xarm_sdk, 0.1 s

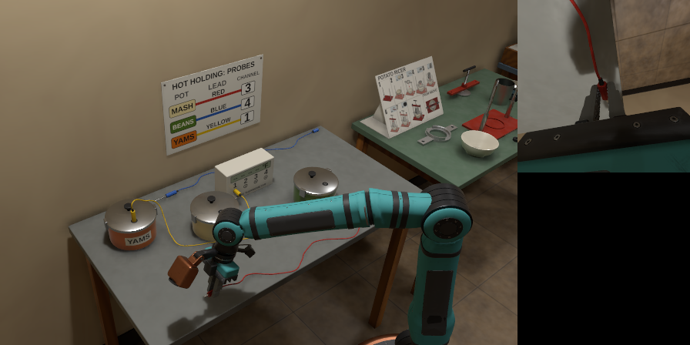R 450 524 75, -2 26 -97, -100 -6 0, 14. Base. Camera -412 1015 1234, 65 -48 -59, -56 -82 4
arm.set_servo_cartesian([450.2, 523.8, 74.6, 179.8, 14.8, -86.5])
arm.set_gripper_position(105)
base.move(0.0, 0.0, 0.0)

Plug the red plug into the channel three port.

arm.set_servo_cartesian([450.4, 517.5, 90.2, 179.7, 14.6, -86.5])
arm.set_gripper_position(0)
base.move(0.1, 0.1, 0.0)
